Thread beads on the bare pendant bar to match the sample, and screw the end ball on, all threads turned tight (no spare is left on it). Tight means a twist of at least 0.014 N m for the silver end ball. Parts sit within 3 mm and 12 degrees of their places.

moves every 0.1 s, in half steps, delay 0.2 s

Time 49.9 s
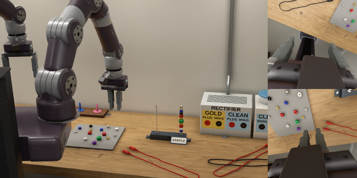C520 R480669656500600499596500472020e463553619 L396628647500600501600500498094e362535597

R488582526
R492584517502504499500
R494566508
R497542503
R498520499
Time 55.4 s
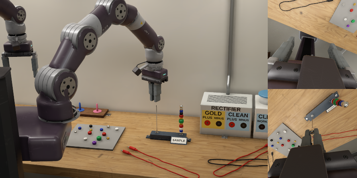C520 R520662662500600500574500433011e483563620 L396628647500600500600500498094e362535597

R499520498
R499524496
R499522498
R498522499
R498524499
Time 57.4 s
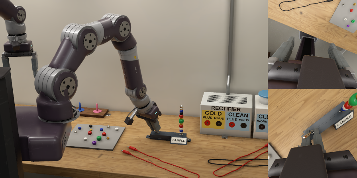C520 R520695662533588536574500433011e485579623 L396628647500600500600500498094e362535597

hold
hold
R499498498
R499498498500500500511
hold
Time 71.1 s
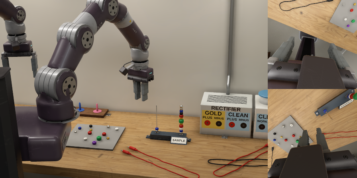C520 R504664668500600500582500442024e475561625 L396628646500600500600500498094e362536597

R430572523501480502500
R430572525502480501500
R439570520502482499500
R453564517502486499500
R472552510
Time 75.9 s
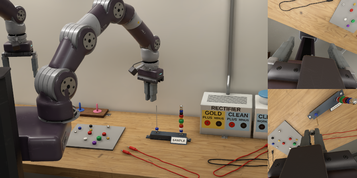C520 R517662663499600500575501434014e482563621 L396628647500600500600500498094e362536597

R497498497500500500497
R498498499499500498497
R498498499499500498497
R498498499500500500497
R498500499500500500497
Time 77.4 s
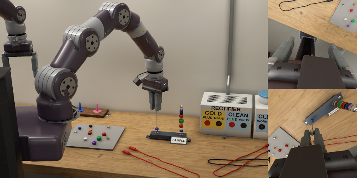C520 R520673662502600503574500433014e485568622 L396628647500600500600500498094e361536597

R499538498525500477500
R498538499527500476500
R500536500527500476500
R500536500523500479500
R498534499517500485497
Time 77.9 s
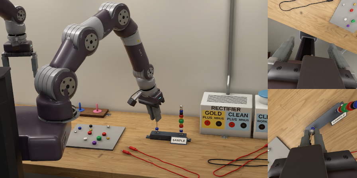C520 R521684662522594525574500433014e485569622 L396628647500600500600500498094e361536597

R497528497508500492497
R498514499503500497497
R498504499502500499497
R498498499500500500497
R497498497500500500497
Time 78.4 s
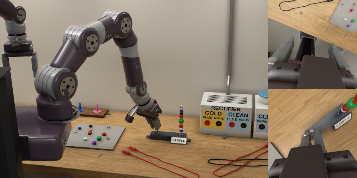C520 R521692662532587536574500433014e487576624 L396628647500600500600500498094e361536597

R499498498500500500497
R499498498500500500497
R498496499500500500497
R498496499500500500497
R498498499500500500511
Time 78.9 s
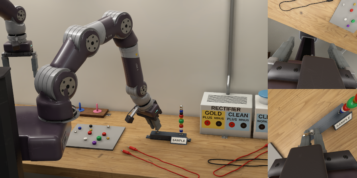C520 R521692662532587536574500433014e487576624 L396628647500600500600500498094e361536597

hold
hold
hold
hold
hold
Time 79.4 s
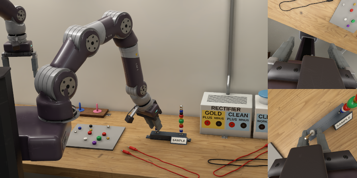C520 R521692662532588536574500433025e487576624 L396628647500600500600500498094e361536597

R499484498
R499468498497500503500
R497458497487500512500
R497452497478500518500
R497448497473500524500
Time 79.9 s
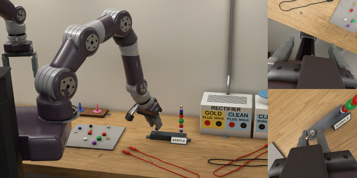C520 R521689662531588535574500433025e486574623 L396628647500600500600500498094e361536597

R498446499474500526500
R498446499472500526500
R497444497471500524500
R497436497475500521500
R491430496482500517500
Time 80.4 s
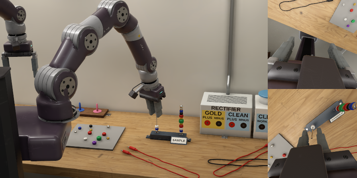C520 R520677662512598514574501433025e484566621 L396628647500600500600500498094e362536597

R461440502489492511500
R427460507495486503500
R407490508498480501500
R401518510500478500500
R406542511500476500500
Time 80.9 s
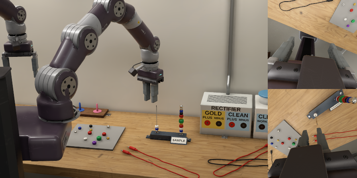C520 R513662663500600500578500437025e479560621 L396628646500600500600500498094e361536597

R411556509501476502500
R415562506501476502500
R413564507501478502500
R411562507500478500500
R411564507502478499500
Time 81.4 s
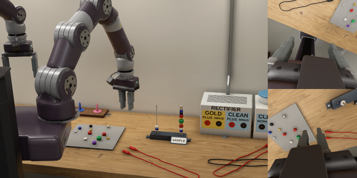C520 R489673665500600500589500455025e469561628 L396628647500600500600500498094e362536597

R421562507502480501500
R437558504501484502500
R461550502501490502500
R484540500
R496522499
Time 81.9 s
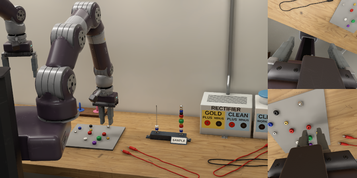C520 R469690667500600500596500472025e460571637 L396628647500600500600500498094e362536597

hold
hold
hold
R497510497
R497522497
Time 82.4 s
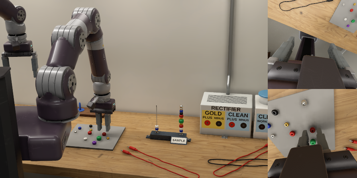C520 R467696668499600500596501473025e459575640 L396628647500600500600500498094e361536597

R499528496
R500522500
R499512498
R498502499
hold
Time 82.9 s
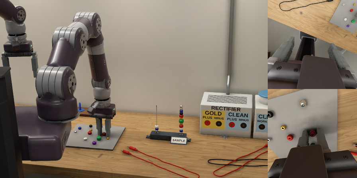C520 R467701667499600500596501473025e460580642 L396628647500600500600500498094e361536597

R498498499499500498497
R499498498499500498497
R499498498502500499497
hold
R498498499500500500497
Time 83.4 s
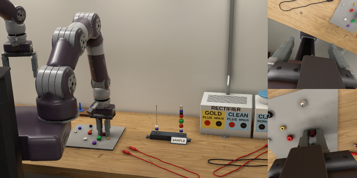C520 R467702667500600500596500473020e460580642 L396628647500600500600500498094e361536597

hold
R498498499500500500497
hold
R499498498500500500497
hold
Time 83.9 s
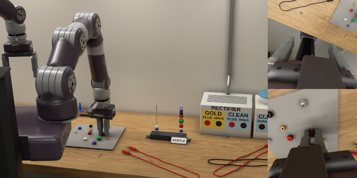C520 R467702667500600500596500473016e460580642 L396628647500600500600500498094e361536597

R499498498500500500497
R499498498500500500497
R499498498500500500497
R498498499500500500497
R498498499500500500497
R498494499500500500497
R499482498502500499497
R501464498502500499497
R515436496500500500497
R534418495500502500497
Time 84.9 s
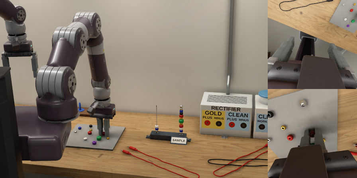C520 R467700668500600500596500473016e460579641 L396628647500600500600500498094e362536597

R552422492500512500497
R566434491498522499497
R578436491498524499497
R585436492500524500500
R585436492500526500497
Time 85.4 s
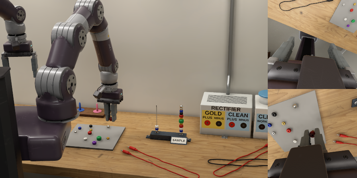C520 R477683666500600501594500466016e464566633 L396628646500600500600500498094e361536597

R584438490499526498497
R584444490499526498497
R588452489499526498497
R592466488498524501497
R592478490498518501497
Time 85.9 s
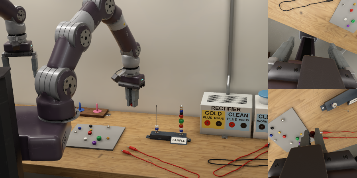C520 R499667665500600501584501445016e474560624 L396628647500600500600500498094e361536597

R574488491499512498497
R548494493501508498497
R522496496501504498497
R505498497499502498497
R498498499499500498497
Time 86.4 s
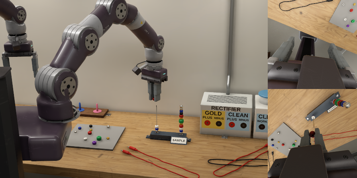C520 R520662663499600500574501433016e483563621 L397628647500600500600500498094e361536597

R498498499500500500497
R498498499500500500497
R499500498500500500497
R498510499500500500497
R498520499500500500497
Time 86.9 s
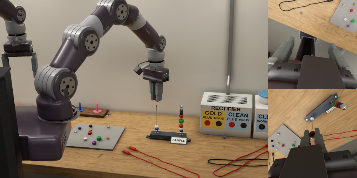C520 R521662663500600500574500433016e484564621 L396628647500600500600500498094e361536597

R498524499502500499497
R498522499502500499497
R498522499500500500497
R497526497499500498497
R497540497499500498497
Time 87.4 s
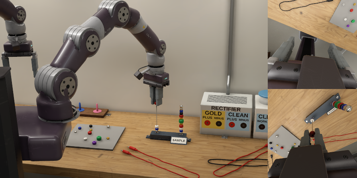C520 R521667663500600500574500433016e485567622 L396628647500600500600500498094e361536597

R498554499500500500497
R498560499500500500497
R498560499502500499497
R498550499502500499497
R499536496500500500497
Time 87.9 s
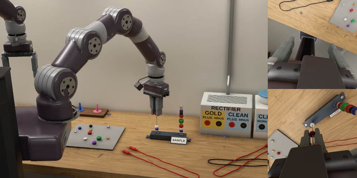C520 R521680663500600499574500433016e488574625 L396628647500600500600500498094e361536597

R499516496500500500497
R498504499502500499497
R498498499502500499497
R498496499499500498497
R498496499499500498497
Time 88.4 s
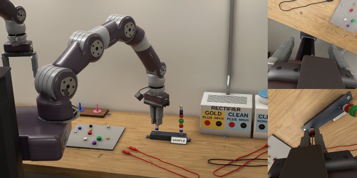C520 R521688663500600500574500433016e489580627 L396628647500600500600500498094e361536597

hold
R499498496500500500508
hold
hold
R498496499
